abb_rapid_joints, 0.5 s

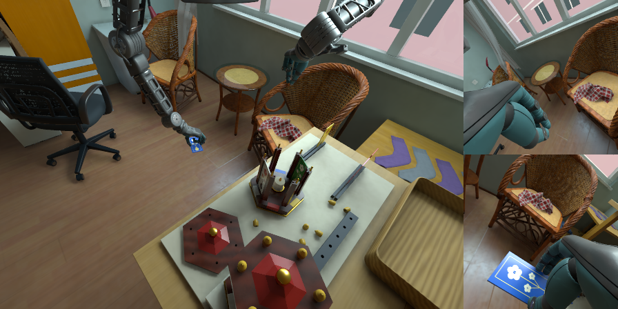R joints -23 21 -39 59 93 -24 -128, 46 -137 614, 1 1 -100, 9 100 2, 44, tips 14 19 124, 23 77 125, 7 79 125, -10 39 61. L joints 79 35 -99 105 110 -104 -128, 344 151 1098, -8 3 -100, 94 -34 -9, 0, tips 16 -41 123, 24 -51 125, 6 -49 125, -10 -42 60. Torso joints 552. Base. Camera 881 -364 1438, -60 34 -73, 42 90 7
T_ROB_R: MoveAbsJ [-22.6,20.6,-39.4,59.4,93.5,-23.8,-128.3], vmax, fine, tool0;
T_ROB_R: g_MoveTo 44.1;
T_ROB_R: Set_thumb [14.5,18.9,124.0];
T_ROB_R: Set_index [23.2,76.6,125.4];
T_ROB_R: Set_middle [6.7,79.5,125.3];
T_ROB_R: Set_ring [-9.9,38.5,61.0];
T_ROB_L: MoveAbsJ [78.7,35.2,-98.9,104.6,109.8,-104.0,-127.9], vmax, fine, tool0;
T_ROB_L: g_MoveTo 0.0;
T_ROB_L: Set_thumb [15.8,-40.6,123.4];
T_ROB_L: Set_index [23.7,-51.1,125.2];
T_ROB_L: Set_middle [6.0,-49.2,124.8];
T_ROB_L: Set_ring [-10.3,-41.8,59.8];
Set_torso [552.1];
Set_base [0.0,0.0,0.0];

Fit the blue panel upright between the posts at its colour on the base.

T_ROB_R: MoveAbsJ [-22.7,20.7,-39.5,59.5,93.4,-23.7,-128.3], vmax, fine, tool0;
T_ROB_R: g_MoveTo 29.5;
T_ROB_R: Set_thumb [15.4,29.6,122.2];
T_ROB_R: Set_index [23.0,73.7,125.0];
T_ROB_R: Set_middle [6.5,73.0,124.0];
T_ROB_R: Set_ring [-9.9,38.5,61.1];
T_ROB_L: MoveAbsJ [78.7,35.4,-98.9,104.9,109.7,-103.9,-127.7], vmax, fine, tool0;
T_ROB_L: Set_thumb [15.7,-42.2,122.8];
T_ROB_L: Set_index [23.5,-51.1,124.8];
T_ROB_L: Set_middle [6.0,-48.4,124.4];
T_ROB_L: Set_ring [-10.3,-41.8,59.9];
Set_base [112.8,34.0,-15.2];
